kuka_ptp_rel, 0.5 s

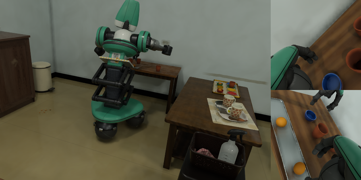R joints 95 43 -80 119 46 -64 44, 558 -17 600, 0 0 -100, 82 58 0, 52, tips 15 13 124, 24 80 125, 6 81 125, -10 40 66, -21 39 60. L joints 70 26 -29 88 31 -76 13, 727 171 600, 1 1 -100, -97 24 -1, 79, tips 15 0 124, 24 -94 125, 6 -94 125, -10 -40 66, -21 -39 60. Torso joints 14. Base. Camera -1736 -648 1183, 90 23 -38, 28 -96 8

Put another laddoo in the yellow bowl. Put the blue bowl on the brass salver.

R: PTP_REL {A1 -4.87, A2 -2.57, A3 -2.55, A4 -4.44, A5 -6.10, A6 4.53, A7 -0.17}
R: GRIP(40.4)
R: SET_thumb({thumb_x -0.1, thumb_y 6.2, thumb_z -0.5})
R: SET_index({index_x 0.0, index_y -4.9, index_z -0.5})
R: SET_middle({middle_x 0.0, middle_y -5.0, middle_z -0.5})
R: SET_ring({ring_x 0.0, ring_y 0.0, ring_z -1.6})
R: SET_little({little_x 0.4, little_y 0.0, little_z -1.0})
L: PTP_REL {A1 -5.05, A2 0.32, A3 -0.35, A4 -2.52, A5 -1.42, A6 6.70, A7 -0.69}
L: GRIP(67.4)
L: SET_thumb({thumb_x 0.0, thumb_y -6.7, thumb_z 0.5})
L: SET_index({index_x 0.0, index_y 4.9, index_z 0.5})
L: SET_middle({middle_x 0.0, middle_y 5.3, middle_z 0.0})
L: SET_ring({ring_x 0.0, ring_y 0.2, ring_z -1.1})
